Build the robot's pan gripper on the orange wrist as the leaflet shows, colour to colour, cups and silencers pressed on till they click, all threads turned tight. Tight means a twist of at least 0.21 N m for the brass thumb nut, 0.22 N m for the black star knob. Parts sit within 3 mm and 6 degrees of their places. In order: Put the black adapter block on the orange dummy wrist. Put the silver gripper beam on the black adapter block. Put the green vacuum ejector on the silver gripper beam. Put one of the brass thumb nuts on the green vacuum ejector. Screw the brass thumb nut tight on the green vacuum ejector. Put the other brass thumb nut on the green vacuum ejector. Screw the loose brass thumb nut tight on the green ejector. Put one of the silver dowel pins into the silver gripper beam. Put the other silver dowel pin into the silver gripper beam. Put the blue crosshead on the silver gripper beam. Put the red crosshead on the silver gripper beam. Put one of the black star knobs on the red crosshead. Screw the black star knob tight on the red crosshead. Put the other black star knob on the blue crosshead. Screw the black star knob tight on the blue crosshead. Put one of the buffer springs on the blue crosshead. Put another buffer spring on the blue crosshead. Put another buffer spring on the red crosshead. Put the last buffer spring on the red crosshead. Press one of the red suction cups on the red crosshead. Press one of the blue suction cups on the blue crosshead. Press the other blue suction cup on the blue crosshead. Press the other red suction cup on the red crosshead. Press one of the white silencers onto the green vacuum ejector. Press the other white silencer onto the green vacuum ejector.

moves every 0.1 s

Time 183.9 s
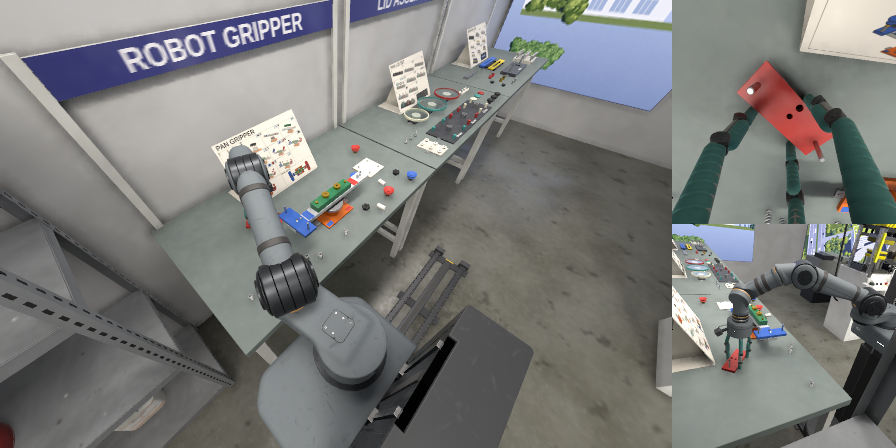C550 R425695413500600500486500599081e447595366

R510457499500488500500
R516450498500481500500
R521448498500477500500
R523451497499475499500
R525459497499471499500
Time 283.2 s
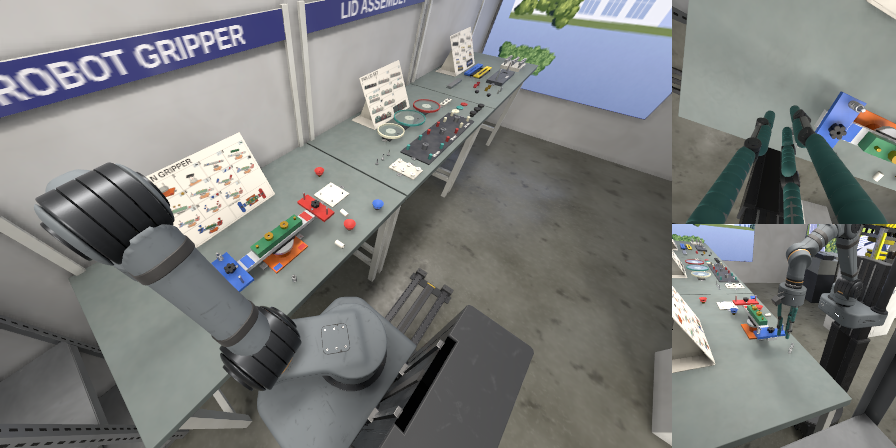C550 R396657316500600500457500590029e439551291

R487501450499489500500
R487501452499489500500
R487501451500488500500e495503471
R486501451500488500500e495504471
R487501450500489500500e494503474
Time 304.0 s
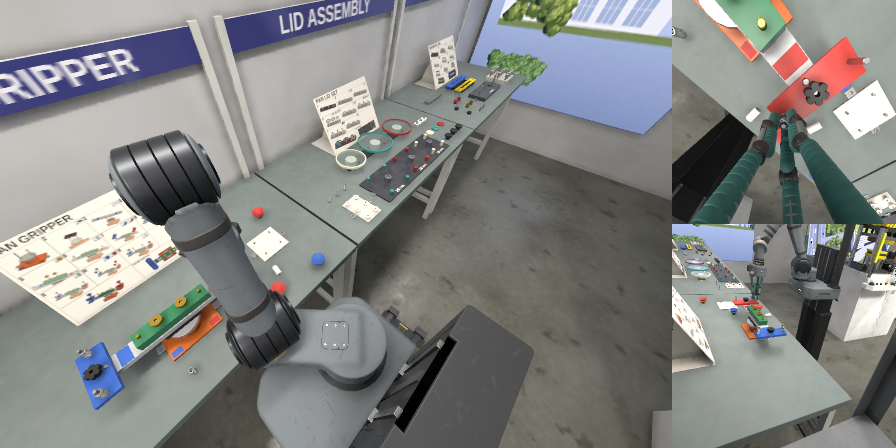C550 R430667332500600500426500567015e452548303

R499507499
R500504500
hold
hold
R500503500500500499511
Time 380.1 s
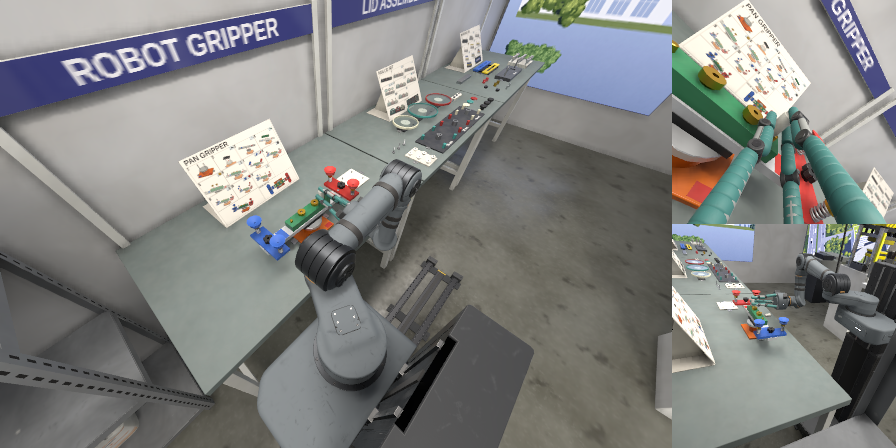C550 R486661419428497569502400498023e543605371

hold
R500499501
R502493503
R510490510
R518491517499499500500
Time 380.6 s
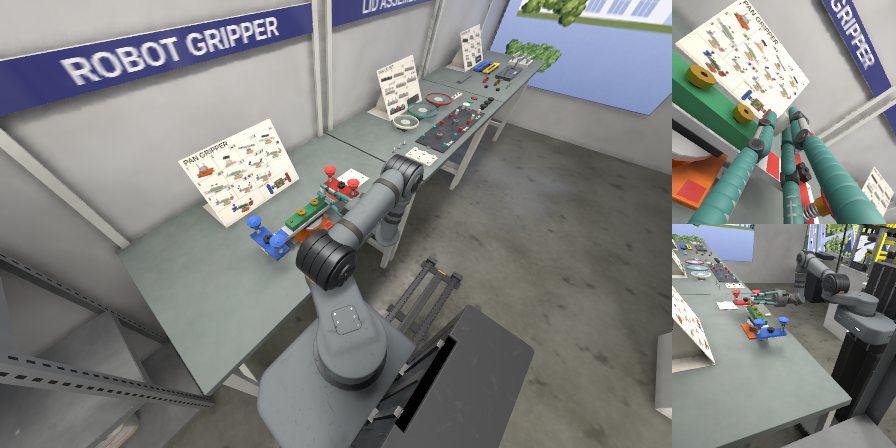C550 R489658422428499569500400500023e543601370

R520494519500498500500
R516497517
R509499509500500500500
R502499502
hold
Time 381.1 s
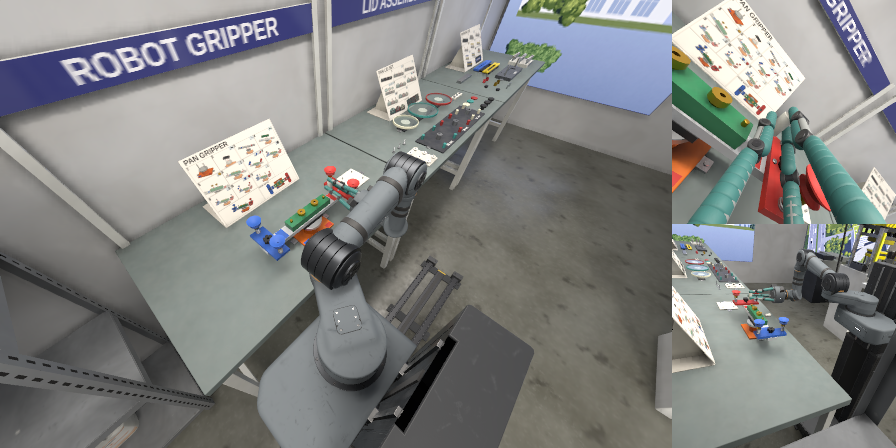C550 R495657427426500568500400500023e545599371

hold
hold
hold
hold
R491502491500501500500
R483505483499501501500
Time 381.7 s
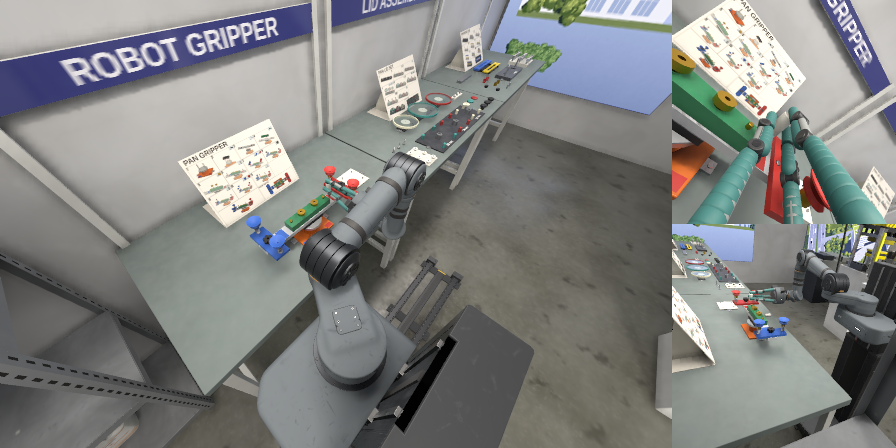C550 R492658425427500569500400500023e544599370

R483507484499501502500
R489508489
R495507495
R499507499
R500506500
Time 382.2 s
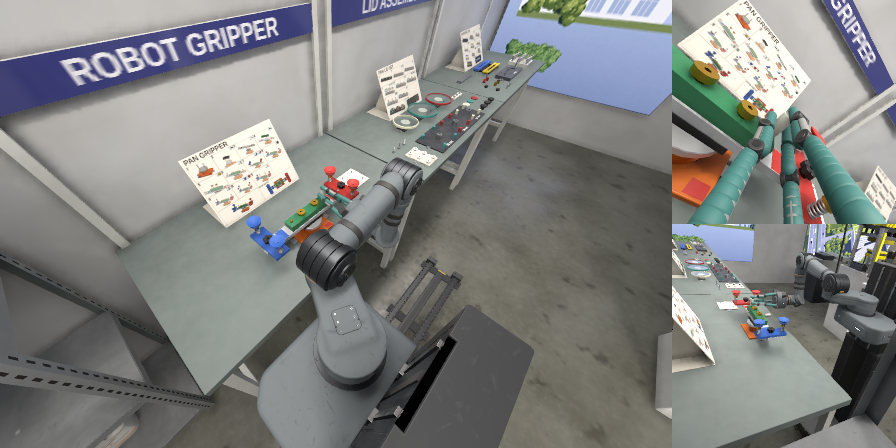C550 R488661421427499569502400500023e543603371

R500506500
hold
hold
hold
hold
hold
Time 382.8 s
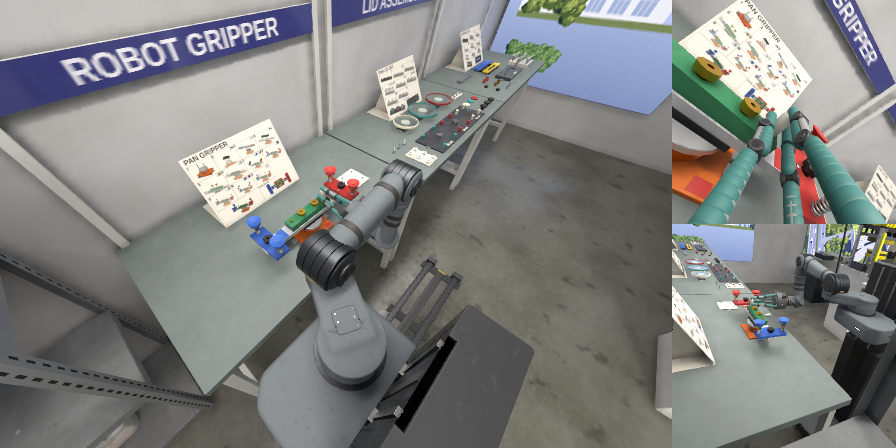C550 R488663421427499569502400501023e543605371

R500500501
hold
hold
R500502501
R500505501
R500506501
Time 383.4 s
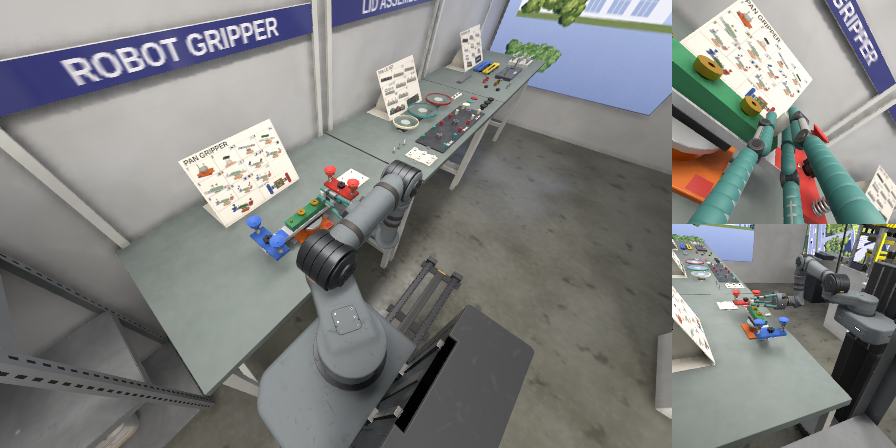C550 R488664421427499569502400501023e543606371

R500507501
R499509501
R499511501
hold
hold
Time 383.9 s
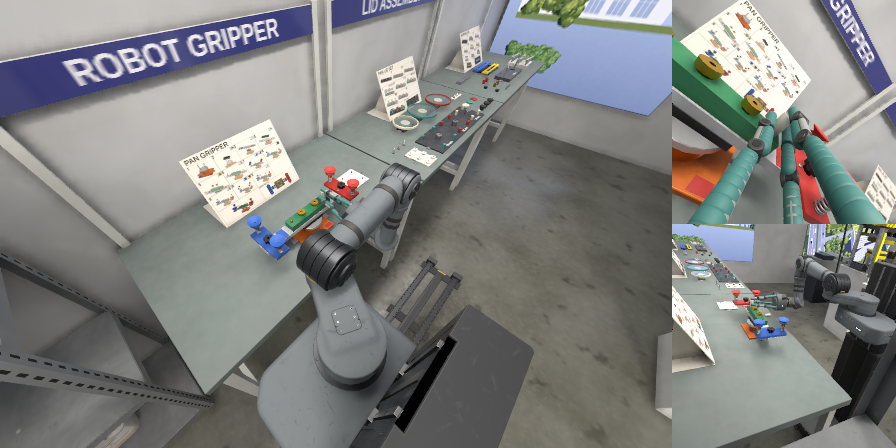C550 R488664422427497569504400499023e543608373

R499507501
R499504501
R499501501
R499499501
R499498501
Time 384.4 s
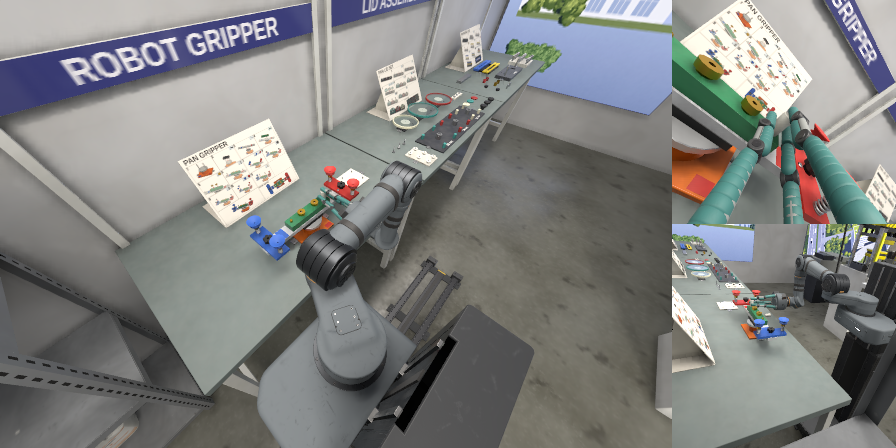C550 R488664421427499569503400501023e543606371

hold
hold
R500498501501500500510
hold
hold
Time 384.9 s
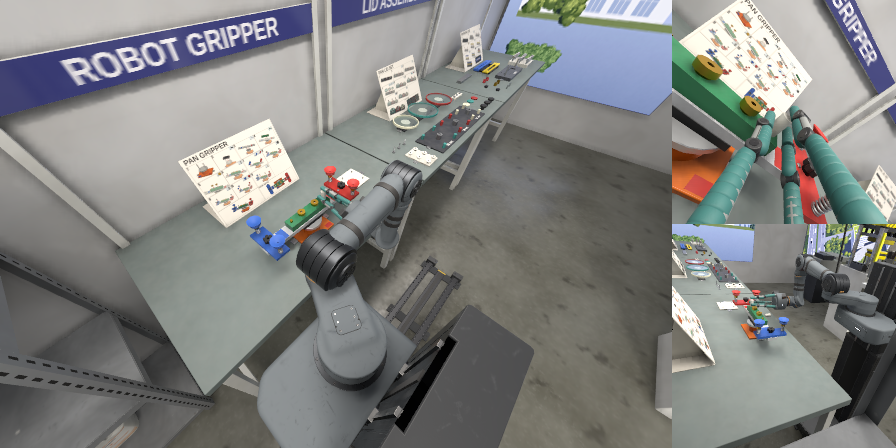C550 R488663421427499569502400500031e543605371

hold
hold
hold
R500486500
R499471499499500500504
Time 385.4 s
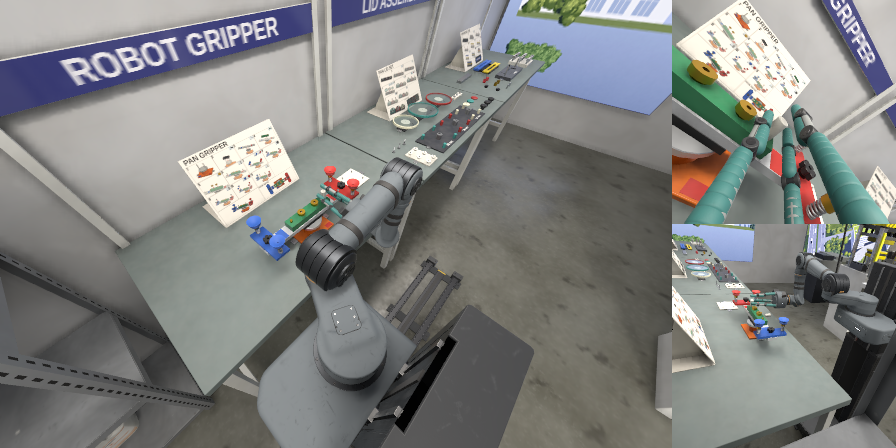C550 R488661421427499569502400500033e543603370

R495467496498497500500
R490471492497493501500
R483480487495489501500e496475501
R479488482493485501500
R479496479491483500500
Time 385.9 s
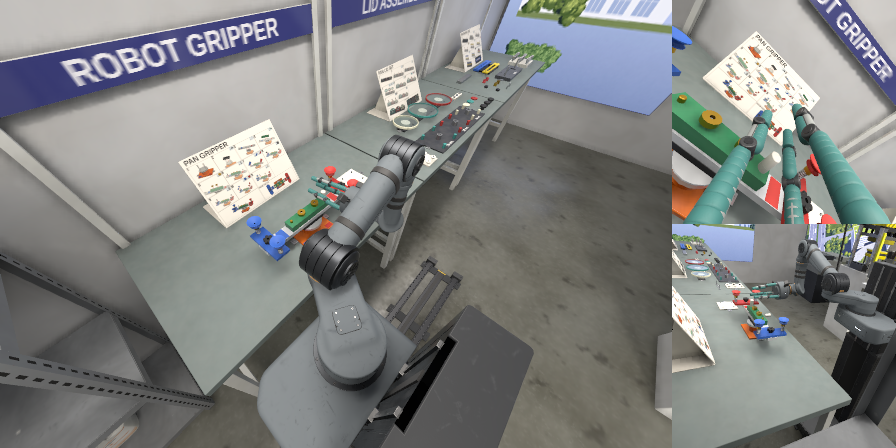C550 R480648414416505554501401511037e539587369

R481502478490484499500
R484505478489485497500
R487506479489485496500
R490506478489485495500
R493507478489486493500
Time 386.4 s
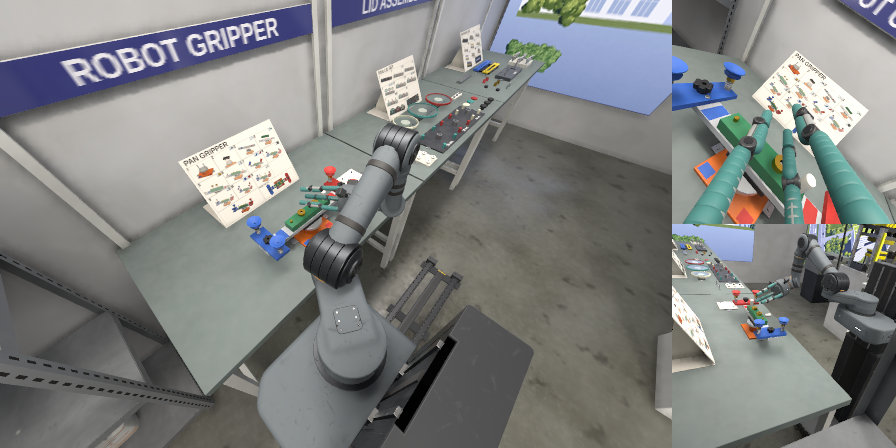C550 R473650403406518529491405529037e535580370

R497507479489488491500
R499507480489489490500
R503508481489490490500
R506508483489490489500
R510509485489492487500
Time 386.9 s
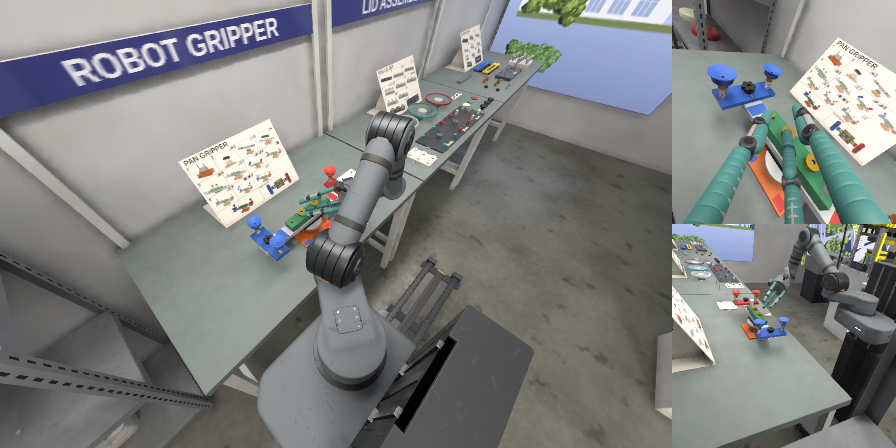C550 R474655392409541501464418545037e530572369

R513510488490493485500
R516510490491494484500
R519510492492495484500
R521510495493497483500
R523511498493498482500
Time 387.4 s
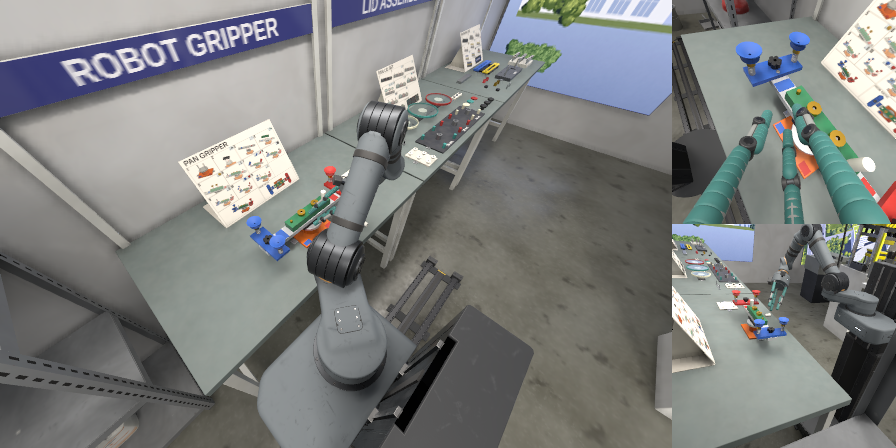C550 R483660387424563487440439552037e525566366

R525511502495499482500
R528511504496499482500
R529510507497500482500
R531510511498502481500
R531510514500503481500
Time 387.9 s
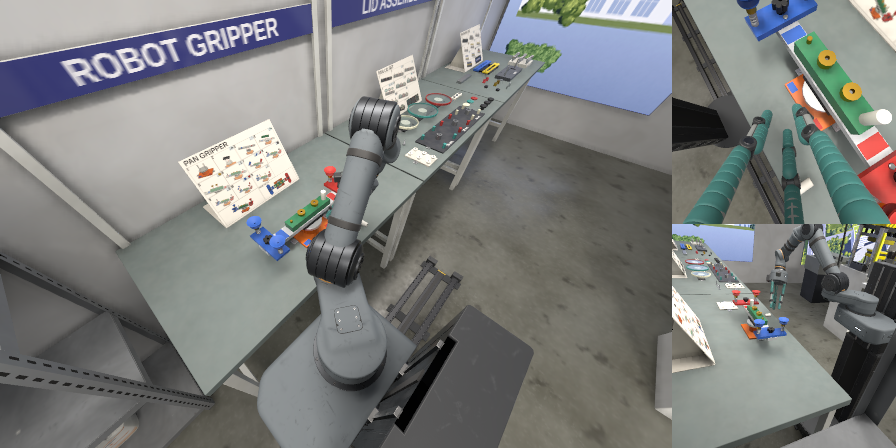C550 R499666390449584481424466556037e520563365

R531510516501503481500
R531510519502504481500
R531510522504504482500
R531510525506505483500
R531511526507506483500
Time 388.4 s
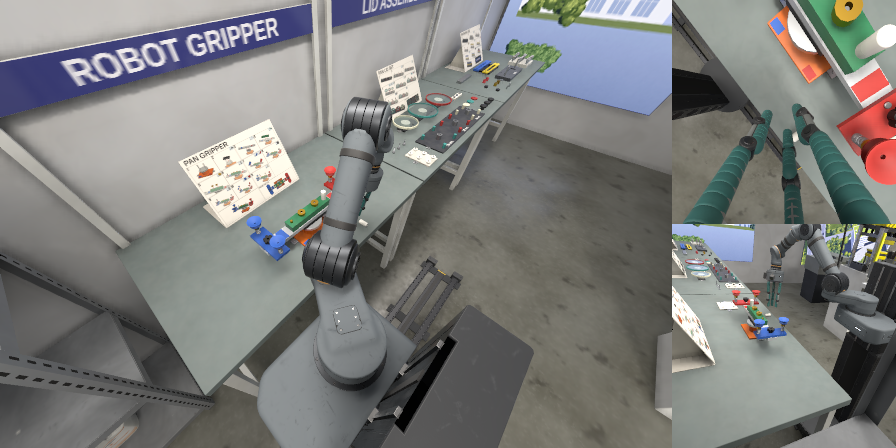C550 R518672403482598490422491562037e516564366

R529514526508506483500
R525517525508505484500
R517522518505503489500
R509526509
R504522503501501499500
